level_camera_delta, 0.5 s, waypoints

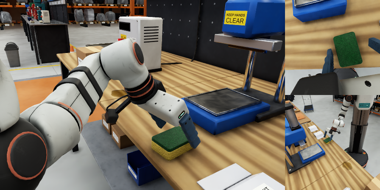R 51 265 475, 42 85 33, 62 0 -79, 96. Camera 1175, 0 37 93, 100 -1 0

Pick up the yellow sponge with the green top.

R505524491500501501449
